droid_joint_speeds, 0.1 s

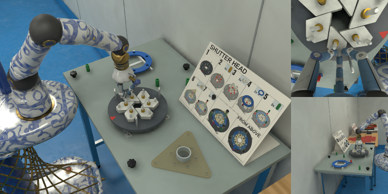R joints 56 36 63 121 -44 49 -145, 443 -32 76, 1 1 -100, -100 4 -1, 13, tips 0 -15 147, 13 7 147, -12 7 147. Torso joints 533. Base. Camera 278 -1025 994, 18 70 -69, 96 -29 -4

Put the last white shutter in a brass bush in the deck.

[0.00, 0.00, 0.00, 0.00, 0.00, 0.00, 0.00, 1.00, 0.000, 0.000, 0.000, -0.016, -0.009, 0.000, 0.016, -0.010, 0.000, 0.000, 0.000, 0.000, 0.00]
